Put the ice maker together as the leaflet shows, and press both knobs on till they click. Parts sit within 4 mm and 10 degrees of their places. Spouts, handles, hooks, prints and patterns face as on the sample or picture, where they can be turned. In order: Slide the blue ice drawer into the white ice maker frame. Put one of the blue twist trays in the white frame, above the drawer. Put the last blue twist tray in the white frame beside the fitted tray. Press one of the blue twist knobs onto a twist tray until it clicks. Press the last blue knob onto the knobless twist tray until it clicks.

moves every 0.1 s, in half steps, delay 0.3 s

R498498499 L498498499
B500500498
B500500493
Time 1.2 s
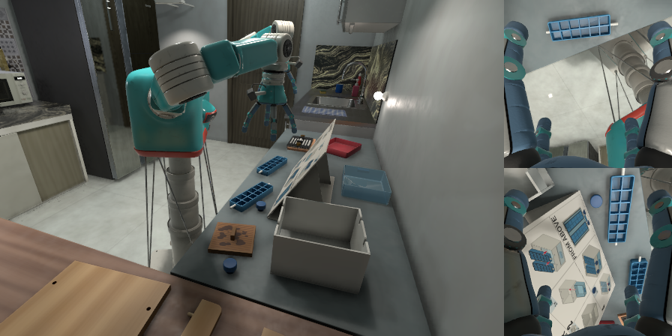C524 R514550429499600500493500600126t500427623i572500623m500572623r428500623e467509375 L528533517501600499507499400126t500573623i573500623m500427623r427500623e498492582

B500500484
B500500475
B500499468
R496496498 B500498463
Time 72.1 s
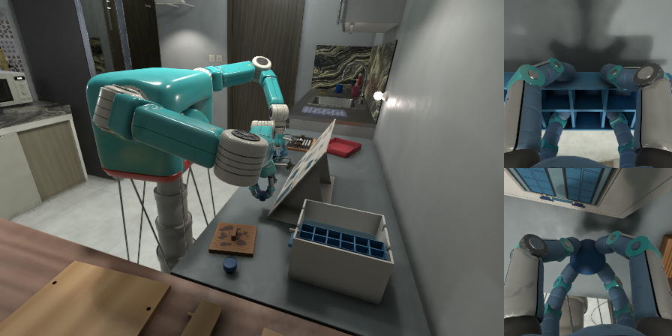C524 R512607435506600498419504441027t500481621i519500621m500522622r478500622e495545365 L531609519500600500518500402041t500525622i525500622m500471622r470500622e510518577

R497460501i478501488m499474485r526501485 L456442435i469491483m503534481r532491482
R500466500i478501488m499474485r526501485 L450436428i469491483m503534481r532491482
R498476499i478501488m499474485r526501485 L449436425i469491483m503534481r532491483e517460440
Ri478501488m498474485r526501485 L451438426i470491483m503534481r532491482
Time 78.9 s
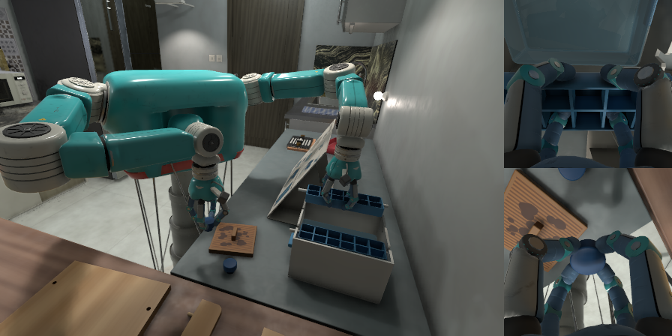C524 R475597382503600495402503518027t500481621i519500622m500521622r479500622e412540346 L559585392501600501411501454041t500525622i525500622m500471622r470500622e569517461

Rt499514493i480502490m496473484r527502484 L497496501t501486494i469491482m504534480r532490483
Rt499514493i480502490m496473484r527502484 Lt501486494i469491482m504534480r532490483
Ri480502489m496473483r527502483 Lt501486494i469491482m504534480r532490483
Ri480502489m496473483r527502483 Lt501486494i470491482m504534480r532490483
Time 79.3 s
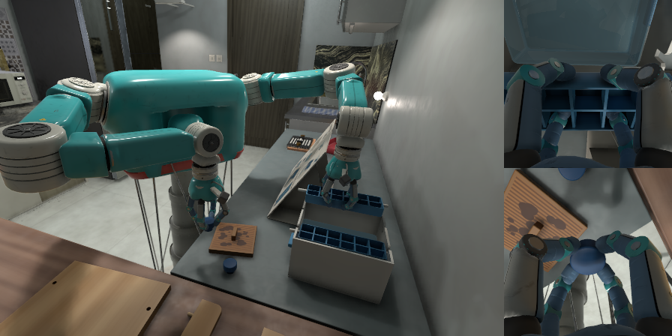C524 R475597382503600495402503518027t500481621i519500622m500521622r479500622e412540346 L559585392501600501411501454041t500525622i525500622m500471622r470500622e569517461

Rt499514493i480502490m496473484r527502484 Lt501486494i470491483m504534480r531490484
Rt499514493i480502490m496473484r527502484 Lt501486494i469491482m504534480r532490483
Rt499514493i480502490m496473484r527502484 L494500488499502502500t501486494i469491482m504534480r532490483
Rt499514493i480502490m496473484r527502484 L490506469497504501500t501486494i469491482m504534480r531490483
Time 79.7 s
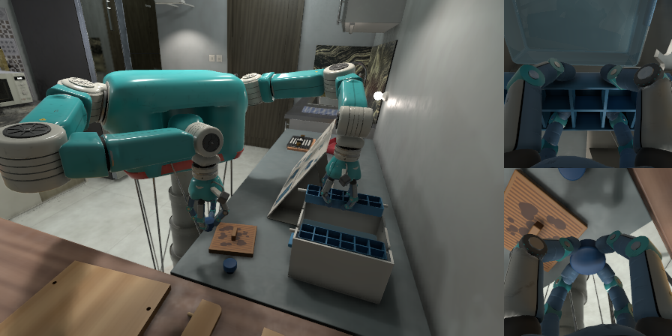C524 R475597382503600495402503518027t500481621i519500622m500521622r479500622e412540346 L559585392501600501411501454041t500525622i525500622m500471622r470500622e569517461

Ri480502489m496473483r527502483 L490512460t501486494i470491483m504534480r531490484
Ri480502489m496473483r527502483 L491514463498502499500t501486494i470491483m504534480r531490484
Rt499514493i480502490m496473484r527502484 L493516477497502501500t501486494i469491482m504534480r531490483
Rt499514493i480502490m496473484r528502484 L496520494t501486494i469491482m504534480r531490484
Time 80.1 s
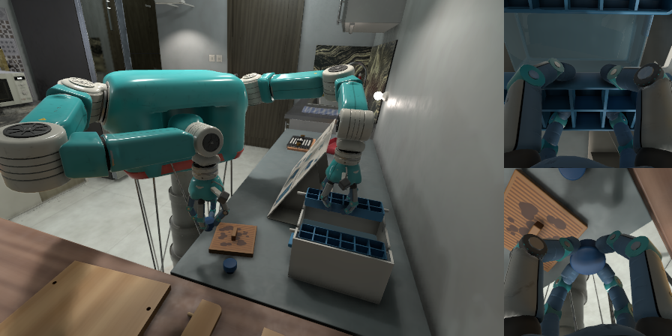C524 R475597382503600495402503518027t500481621i519500622m500521622r479500622e412540346 L558586387500600500410500456041t500525622i525500622m500471622r470500622e568518459

Rt499514493i480502490m496473484r528502483 L497524501t501486494i469491482m504534480r531490483
Rt499514493i480502490m496473484r528502483 L497526501t501486494i469491483m504534480r531490484
Rt499514493i480502490m496473484r528502483 L499524502t501486494i469491483m504534480r531490484
Rt499514493i480502490m496473484r528502483 L499522502t501486494i468491481m504534480r531490484
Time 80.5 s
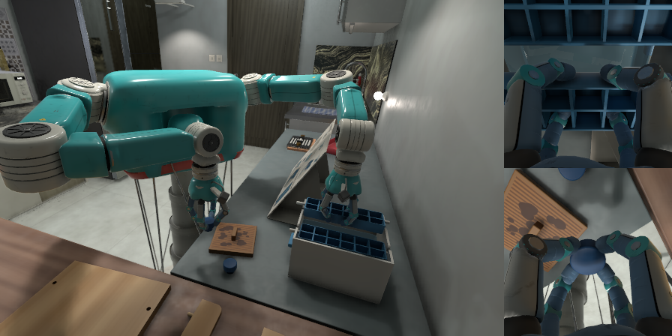C524 R475597382503600495402503518027t500481621i519500622m500521622r479500622e412540346 L557591383500600499410499457041t500525622i525500622m500471622r470500622e566522454

Rt499514493i480502490m495473484r528502483 L497516501t501486494i467491480m504535480r532490483
Rt499514493i480502490m495473484r528502483 L499504502t501486494i467491480m504535480r532490483
Rt499514493i480502490m495473484r528502483 Lt501486494i468491481m504535480r532490483
Rt499514493i480502490m495473484r528502483 Lt501486494i469491482m504535480r532490483
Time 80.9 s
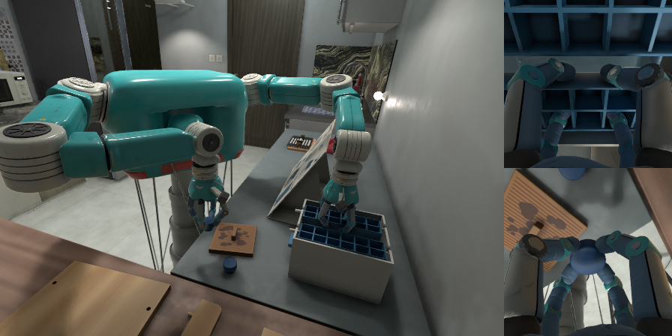C524 R475597382503600495402503518027t500481621i519500622m500521622r479500622e412540346 L557597383500600499410499457041t500525622i525500622m500471622r470500622e565525453

Rt499514493i480502490m495473484r528502483 Lt501486494i468491481m505535480r532490483
R501498503503500495500t499514493i480502490m495473484r528502483 Lt501486494i468491481m505535480r532490483
R503496504506498487500t499514493i480502490m495473484r528502483 Lt501486494i468491481m505535480r532490483
R506496505512496479500t499514493i480502490m495473484r528502483 Lt501486494i469491482m505535480r532490484
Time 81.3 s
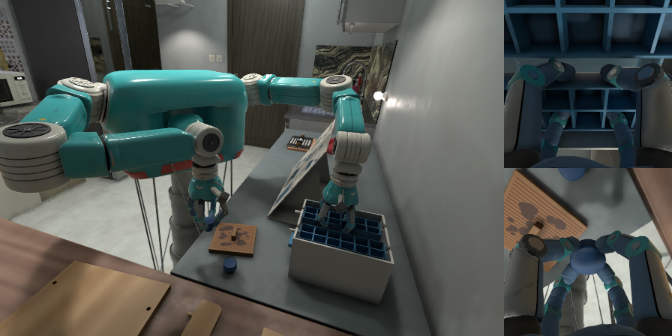C524 R475597382503600495402503518027t500481621i519500622m500521622r479500622e412540346 L557597383500600499410499457041t500525622i525500622m500471622r470500622e565526453

R511496505518494471500t499514493i480502490m495473484r528502483 Lt501486494i468491481m505535480r532490483
R516498508522494462500t499514493i480502490m495473484r528502483 Lt501486494i468491481m505535480r532490483
R520498509527494453500t499514493i480502490m495473484r528502483 Lt501486494i468491481m505535480r532490483
R522498510532494446500t499514493i480502490m495473484r528502483 Lt501486494i468491481m505535480r532490484
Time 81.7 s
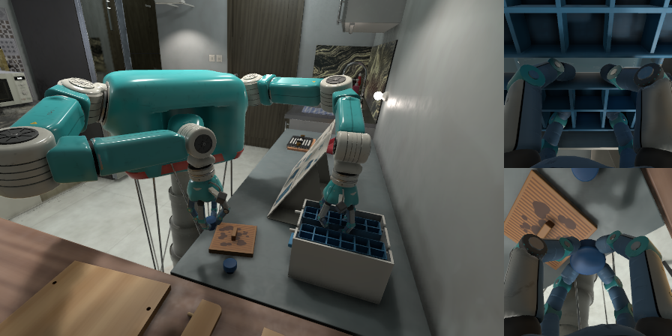C524 R477597383514599502402514517027t500481621i519500622m500521622r479500622e408541345 L557597383500600499410499457041t500525622i525500622m500471622r470500622e565526453

R524498511534494443500t499515492i479502489m495472483r529502482 Lt501486494i469491482m505535480r532490484
R528498511533496440500t499516491i477502487m495471481r530501480 Lt501486494i468491481m505535480r531490483
R532496511531498439500t499519489i474502484m496468478r533501477 Lt501486494i467491481m505535480r531490484
R533496509529502438500t499521487i471501481m496465474r536501473e450574536 Lt501486494i468491481m505535480r531490484
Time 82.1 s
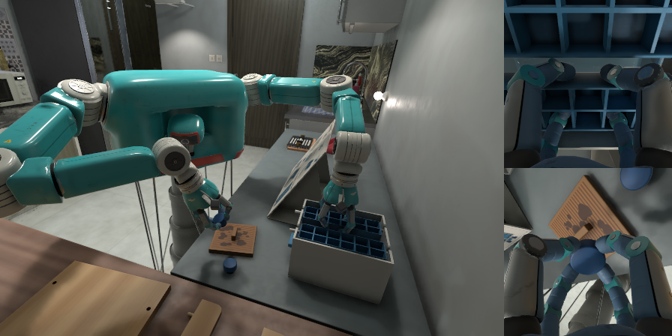C524 R482597385548584524412544519027t500481621i519500622m500521622r479500622e392552344 L557597383500600499410499457041t500525622i525500622m500471622r470500622e565525453

R534496512526506435500t499521487i470501481m496465474r536501473e463574540 Lt501486494i468491481m505535480r532490483
R532496511518510442500t499521487i471502481m496465474r536501473 Lt501486494i468491481m505535480r531490483
R531496510511514454500i471502481m496464474r536501473 Lt501486494i468491481m505535480r531490484
R528494511508514460500t499518490i475502485m496468478r533501477e503558541 Lt501486494i468491481m505535480r531490484
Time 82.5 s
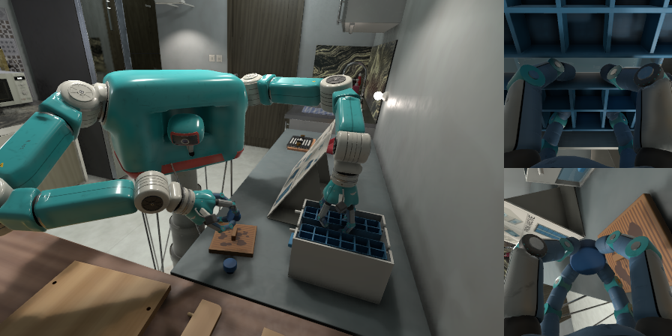C524 R490596388579547540440573533026t500481621i519500622m500521622r479500621e378568350 L557597383500600499410499457041t500525622i525500622m500471622r470500622e565525453

R528496511505516461500t499513493i481502490m495473483r528502483e507566552 Lt501486494i468491481m505535480r531490484
R533498514501522461500t499513493i481502490m495473483r528502482e513584575 Lt501486494i469491482m505535480r531490484
R538500518498528462500t499514493i481502490m495473483r528502482 Lt501486494i468491481m505535480r531490484
R542500518493534468500t499514493i481502490m495473483r528502482 Lt501486494i467491481m505535480r531490484
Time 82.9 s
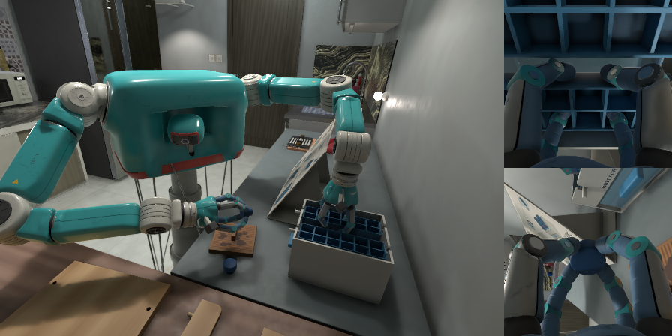C524 R497594389593512534473585545026t500481621i519500622m500521622r479500621e376582359 L557597383500600499410499457041t500525622i525500622m500471622r470500622e565525453

R546502520485542475500t499515492i479502489m495471482r530502481e545540559 Lt501486494i467491481m505535480r531490484
R550502521482546483500t499514493i481502490m495473483r528502483e557516529 Lt501486494i469491482m505535480r531490484
R551506524478548494500t499514493i481502490m495473483r528502483e566512524 Lt501486494i469491482m505535480r531490484
R549506527474546508500t499514493i481502490m495473483r528502482 Lt501486494i467491480m505535480r531490484
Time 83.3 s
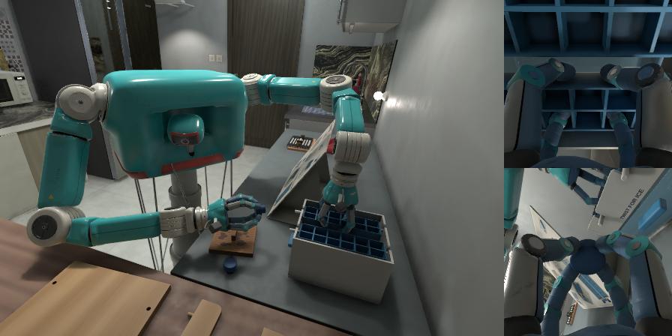C524 R507594392599487511507589544027t500481621i519500622m500521622r479500622e380602380 L557597383500600499410499457041t500525622i525500622m500471622r470500622e565526453

R542508524476538518500t499514493i481502490m495473483r528502482 Lt501486494i468491481m505535480r531490484
R534508521479530521500t499514493i481502490m495473483r528502482 Lt501486494i469491482m505535480r531490484
R525506518482524520500t499514493i481502490m495473483r528502482 Lt501486494i469491482m505535480r531490484
R520502514485518517500t499514493i481502490m495473483r528502482 Lt501486494i468491481m505535480r531490484
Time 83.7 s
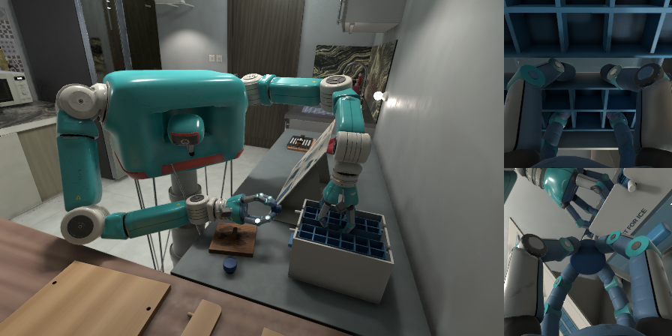C524 R518596397597486479519595524027t500481621i519500622m500521622r479500622e394605387 L557597383500600499410499457041t500525622i525500622m500471622r470500622e565526453

R515500511490512513500t499514493i481502490m495473483r528502482 Lt501486494i468491481m505535480r531490484
R510500507492508507500t499514493i481502490m495473483r528502482 Lt501486494i469491482m505535480r531490484
Rt499514493i481502490m495473483r528502482 Lt501486494i469491482m505535480r531490484
R499496502499502502500t499514493i481502490m495473483r528502482 Lt501486494i468491481m505534480r531490484
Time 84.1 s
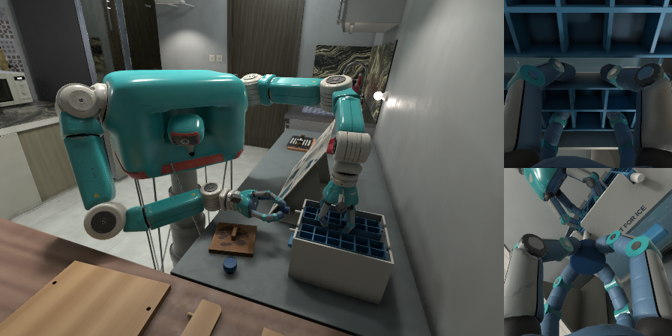C524 R523598400593496465508599510027t500481621i519500622m500521622r479500621e405605392 L557597383500600499410499457041t500525622i525500622m500471622r470500622e565525453

Rt499514493i481502490m495473483r528502482 Lt501486494i468491481m505534480r531490484
Rt499514493i481502490m495473483r528502482 Lt501486494i468491481m505535480r531490484
R502496501t499514493i481502490m495473483r528502482 Lt501486494i468491481m505535480r531490484
R509492495501498498500t499514493i481502490m495473483r528502482 Lt501486494i469491482m505535480r531490484
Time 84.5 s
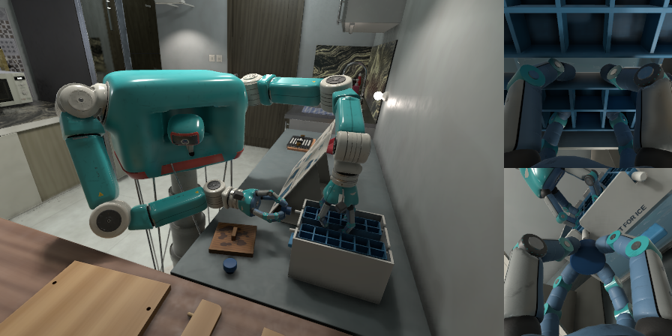C524 R524598400592498462505600507027t500481621i519500622m500521622r479500621e408605393 L557597383500600499410499457041t500525622i525500622m500471622r470500622e565526453

R516488490t499514493i481502490m495473483r528502482 Lt501486494i468491481m505535480r531490484
R519490489t499514493i481502490m495473483r528502482 Lt501486494i468491481m505535480r531490484
R517494492t499514493i481502490m495473483r528502482 Lt501486494i468491481m505535480r531490484
R516496494t499514493i481502490m495473483r528502482 Lt501486494i468491481m505534480r531490484
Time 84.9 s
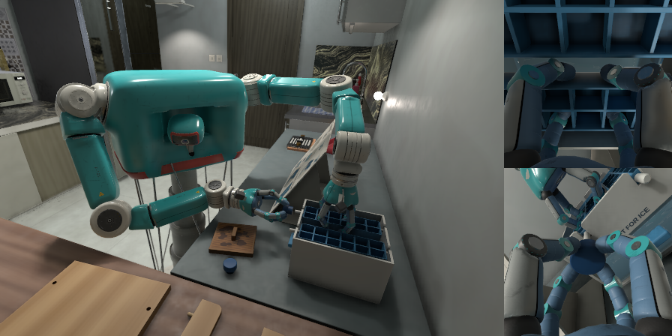C524 R525597399593497463506600507027t500481621i519500622m500521622r479500621e408604393 L557597383500600499410499457041t500525622i525500622m500471622r470500622e565526453

R515496496t499514493i481502490m495473483r528502482 L497496501t501484493i464492477m505536478r533490482
R514496498t499514493i481502490m495473483r528502482 L492496503t501483492i463492475m505538477r535491481
R513496495t499517491i477502487m495470480r531502479 L481498507t501482492i462492475m505538476r535491480
R514496493t499519489i474502484m495467477r534501476 L474498508500502500500t501483492i462492475m505538476r535491480
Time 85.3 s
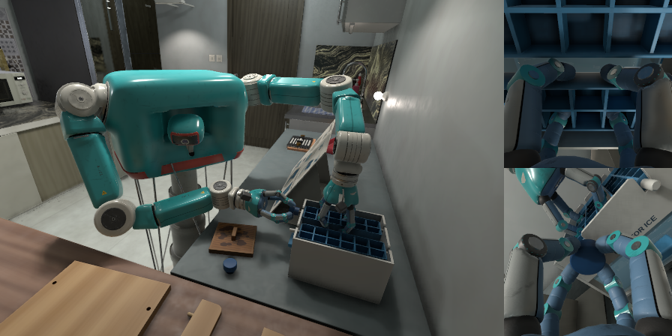C524 R529597397593497463506600507027t500481621i519500622m500521622r479500621e412603392 L557597383500600499410499457041t500525622i525500622m500471622r470500622e565525453

R519496491t500523486i467500476m500466477r534500477 L469498510t500476486i465500477m500538478r538500478e498490499
R520496490 L467498509
R520496490i468500477 L464498510
R520496490r534500478 L464500510
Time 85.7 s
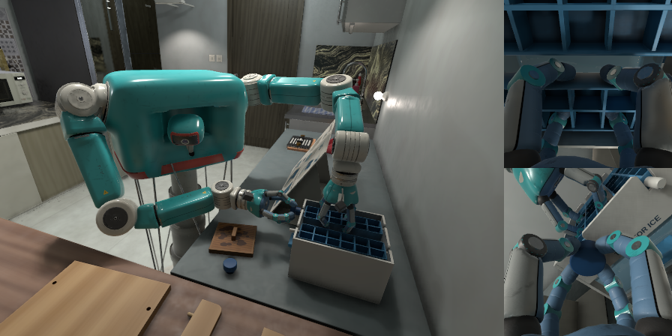C524 R530597397593497463506600508026t500481621i519500621m500521621r479500621e413603392 L558597383502600498410501457041t500524622i525500622m500470622r471500621e566525453

hold
hold
R519496489
R514496489 L473500505
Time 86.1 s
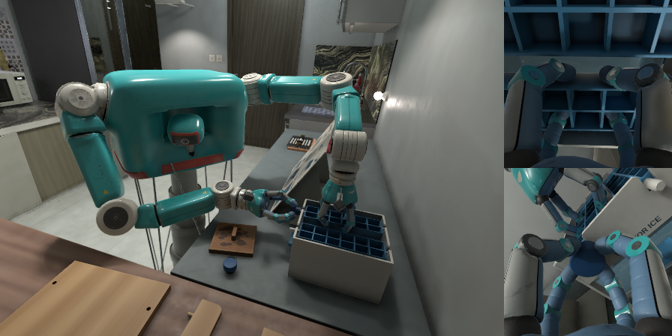C524 R531597398593497463506600507026t500482620i518500620m500521621r479500621e413602392 L557597383503600497409502458041t500524621i524500622m500470622r471500622e566524454

R509496491 L479500501
R506496492 L487498500
R502496496 L493498501
R496496498 L496498500
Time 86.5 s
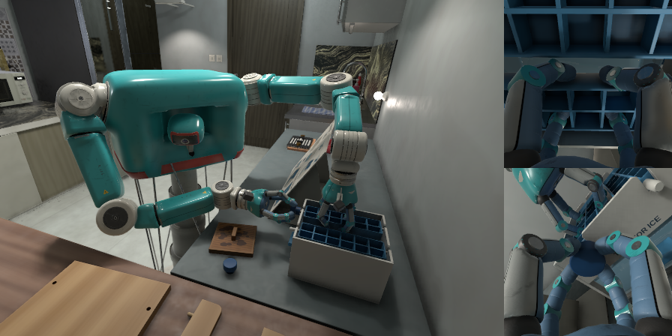C524 R530597398593497463506600507026t500482620i518500620m500521621r479500621e413602392 L557597383502600498409501458041t500524621i524500622m500470622r470500622e566524453

R494496499 L497498501
R494498499
R496498500
hold
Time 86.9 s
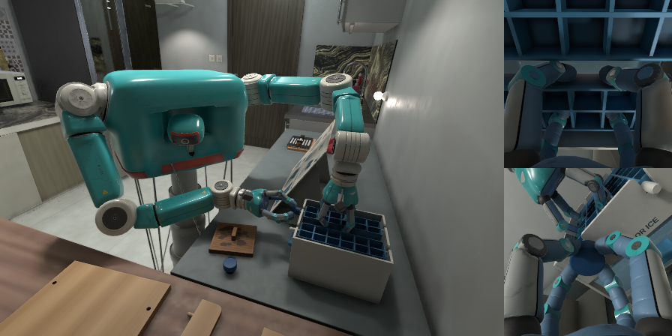C524 R530597398593497463506600507026t500482621i518500621m500521621r478500621e413602392 L557597383501600499409500458040t500523621i524500622m500470622r470500622e565525453

hold
R494498499
R493498501
R493498501
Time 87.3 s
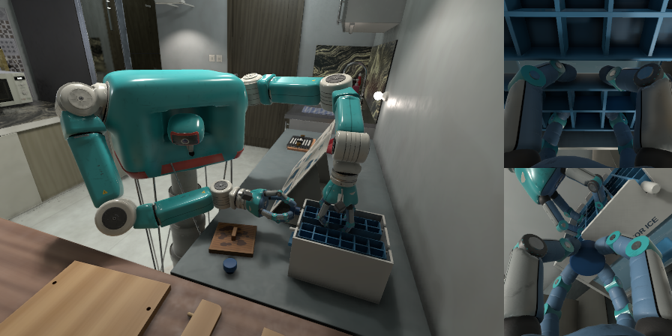C524 R530597398593497463506600507026t500482621i518500621m500521621r478500621e412602392 L557597383501600499409500458040t500523621i524500622m500470622r470500622e565525453

hold
hold
Rt500517490i475500484m500473484r528500484 Lt500482491i473500485m500531485r531500486
Rt500506497i491500496m500490496r510500496 Lt500494498i490500497m500512497r511500497
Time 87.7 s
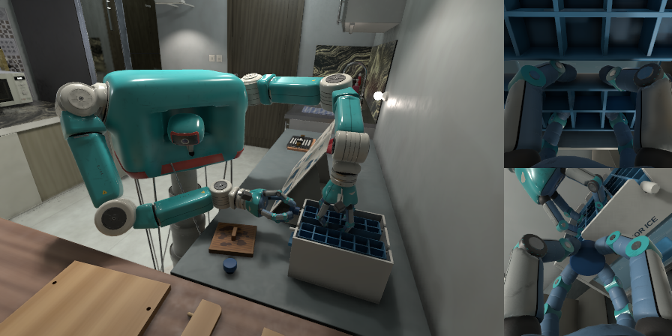C524 R529597398593497463506600507026t500482621i518500621m500521621r478500621e412603392 L557597383500600499409500458040t500523621i524500622m500470622r470500622e565525453

Rt500499500i501500500m500501500r499500500 Lt500501500i501500500m500499500r499500500
Rt500498500i502500500m500502500r498500500 Lt500502500i502500500m500498500r498500500
Rt500497500i503500500m500502500r498500500 Lt500502500i503500500m500497500r498500500
Rt500496500i503500500m500503500r497500500 Lt500503500i503500500m500496500r497500500
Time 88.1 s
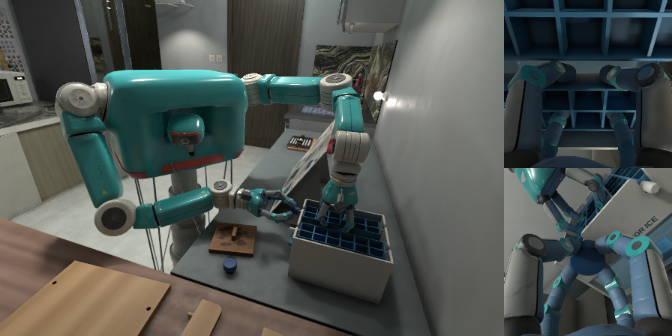C524 R529597398593497463506600508028t500481621i519500621m500522622r477500622e412603392 L557597383500600499409500458042t500525622i525500622m500469623r469500622e565525453

Rt500493501i508500501m500506500r495500500 Lt500510500i511500500m500493500r493500500
Rt500493502i508500502m500505501r494500501 Lt500511501i513500501m500492501r491500501
Rr496500501 Lt500507501m500495501r494500501
Rt500497501i504500501m500502501 Li511500501m500499501r499500501
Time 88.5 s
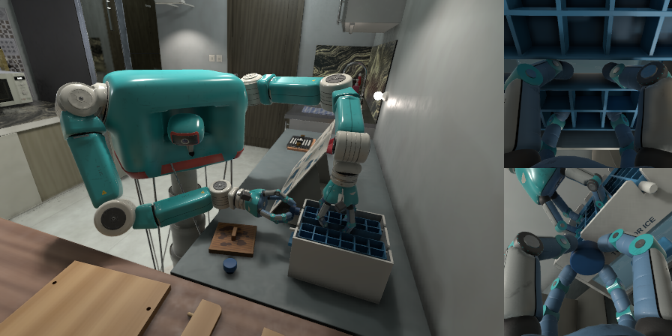C524 R529597398593497462506600507035t500477621i522500621m500526622r474500622e412603392 L557597383501600499410500457049t500528622i528500622m500466623r466500622e565525453

R495498502t500498500 L497494496i511500500r501500500
R478498509i502500500 L499478497i512500500
R460498514498498499500t500497500i503500500m500503500r498500500 L497458496i512500500m500500499r501500500
R457498506493490501500 L492446489m500501499r502500500
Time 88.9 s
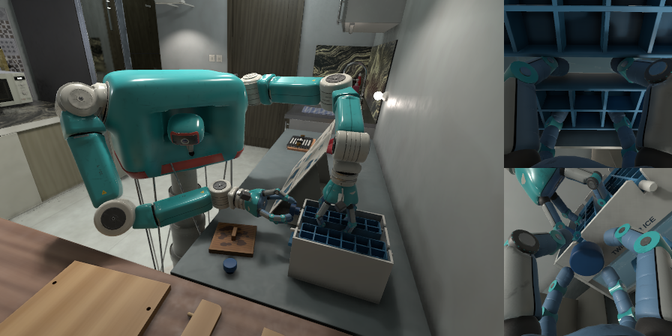C524 R529597398593497462506600507046t500471623i529500623m500530623r469500623e412603392 L557597383501600499410500457063t500537623i533500623m500461624r460500623e565525453

R465498495487478500500 L485446480t500504500m500498499r498500500
R476498480480466500500 L477458465502502501500i499500500m500498500r498500500
R482498467475458501500 L469472452t500503500i497500500
R481496460472448507500 L471484458502502501500
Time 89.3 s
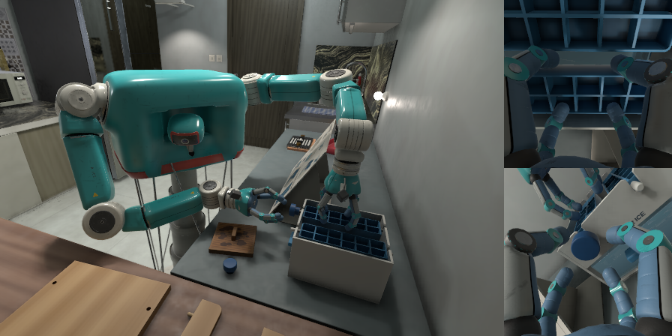C524 R521597399595496468505600504051t500468623i532500623m500532623r468500623e405604390 L556588381500600498410500457062t500537623i544500623m500462623r462500623e565521453

R478496457470442512500 L481488471i497500500
R476498458468442520500 L491492487
R474502461468446529500
R472500465469450538500
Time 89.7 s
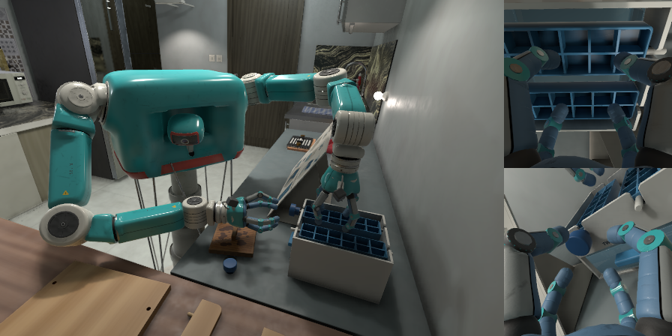C524 R517597393600497503504599486052t500468623i532500623m500533623r467500623e396595371 L551584372499600500409499459067t500540623i542500623m500460623r460500623e558520445

R471502467471454544500
R471504467472462551500
R470506470474468556500
R469506472474476561500
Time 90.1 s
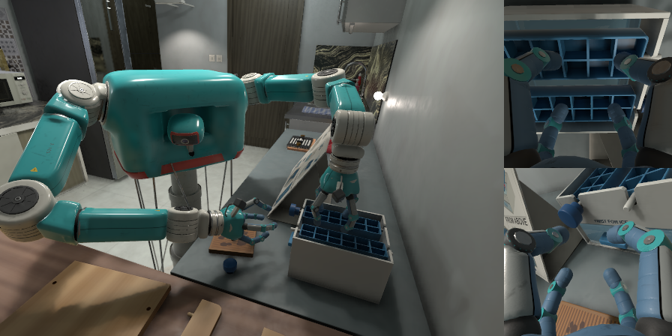C524 R511599385588525540491592462052t500468623i532500623m500533623r467500623e394571352 L550583371500600500409499459067t500540623i541500623m500460623r460500623e556520443

R468508474472486564500
R468508474472498564500
R470508475473506562500
R474506476472514555500
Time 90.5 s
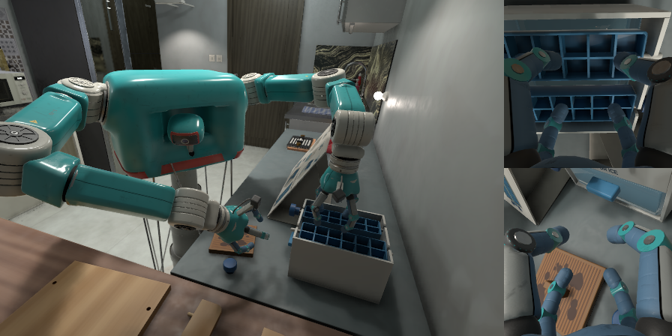C524 R503603378558567547465572441052t500468623i532500623m500533623r467500623e405540344 L550583371500600500409500459067t500540623i541500623m500460623r460500623e556520443

R477504478471520548500
R481502480470522539500
R485498484475522530500
R491496487478518523500
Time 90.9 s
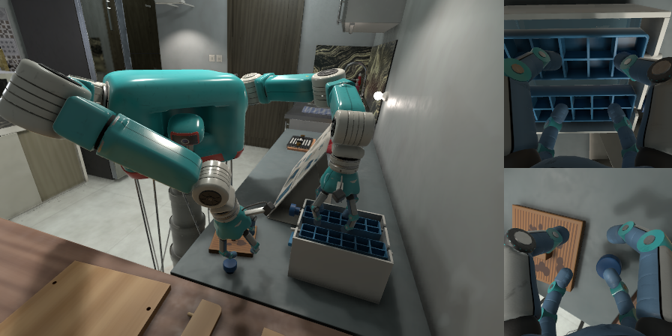C524 R496606371524593527435536432052t500468623i532500623m500533623r467500623e420518350 L550583371500600500409500459067t500540623i541500623m500460623r460500623e556520443

R494496488482516516500
R496498494486512511500
R497498496490508506500
R498496499494504504500
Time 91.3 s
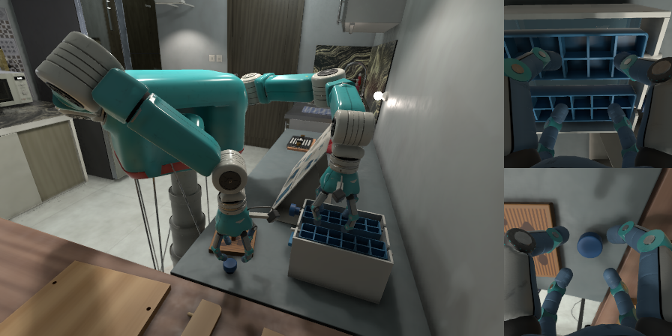C524 R493606366505600506421508439052t500468623i532500623m500533623r467500623e432509359 L550583371500600500409500459067t500540623i541500623m500460623r460500623e556520443

R498496499
hold
R499498502
hold
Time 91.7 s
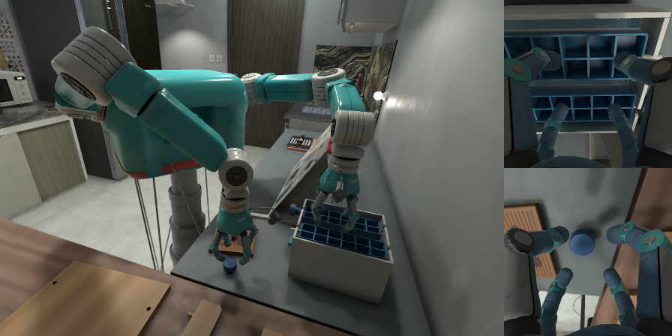C524 R492606365500600500417500444052t500468623i532500623m500533623r467500623e435506363 L550583371500600500409499459067t500540623i541500623m500460623r460500623e556520443

hold
hold
hold
hold
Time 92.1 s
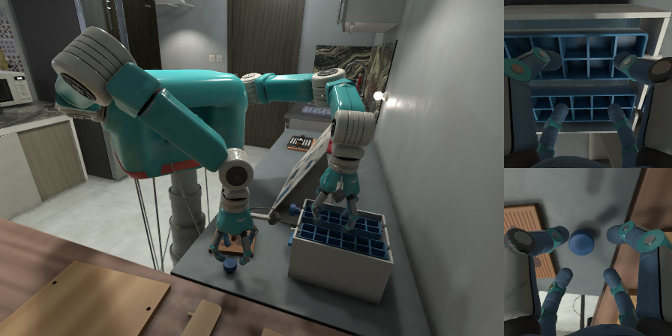C524 R492606365500600500418500443052t500468623i532500623m500533623r467500623e435506363 L550583371500600500409499459067t500540623i541500623m500460623r460500623e556520443

R494516508
R491534515502500501500
R491538514
R495534506
